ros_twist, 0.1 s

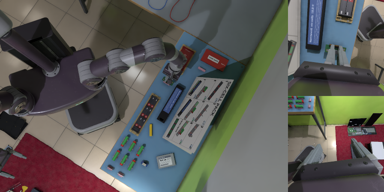R 339 -324 192, 57 38 -73, 68 -72 15, 94. L 166 568 54, 21 -24 -95, -79 -61 -2, 13. Base. Camera 423 307 1537, -15 6 -99, 35 94 1

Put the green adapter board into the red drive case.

right_twist: {linear: {x: 0.000, y: 0.000, z: 0.000}, angular: {x: 0.00, y: 0.00, z: 0.00}}
right_gripper: {position: 0.094}
left_twist: {linear: {x: -0.001, y: 0.090, z: 0.104}, angular: {x: 0.62, y: -0.05, z: -0.75}}
left_gripper: {position: 0.000}
cmd_vel: {linear: {x: 0.000, y: 0.000}, angular: {z: 0.00}}
